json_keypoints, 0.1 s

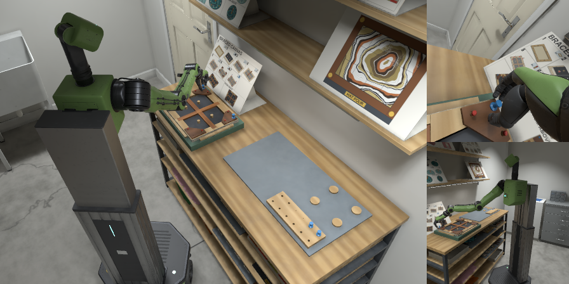R 720 -316 80, 6 -13 -99, 98 -18 9, 33, tips 15 20 124, 24 68 125, 6 69 125, -10 40 65. Base. Camera -983 -584 1294, 71 10 -70, 8 -100 -6
{"arm": {"points": [711.8, -300.2, 198.5, 693.4, -311.5, 77.5, 745.8, -320.9, 82.2], "thumb": [15.0, 20.2, 123.6], "index": [23.6, 68.0, 125.4], "middle": [6.1, 69.1, 125.1], "ring": [-9.8, 39.9, 64.8]}, "base": [0.0, 0.0, 0.000]}

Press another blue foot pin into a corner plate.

{"arm": {"points": [711.1, -301.9, 206.4, 691.0, -312.8, 85.2, 747.0, -322.8, 90.2], "thumb": [15.5, 16.2, 123.9], "index": [23.6, 68.5, 125.3], "middle": [6.1, 68.8, 125.0], "ring": [-9.9, 40.1, 65.4]}}
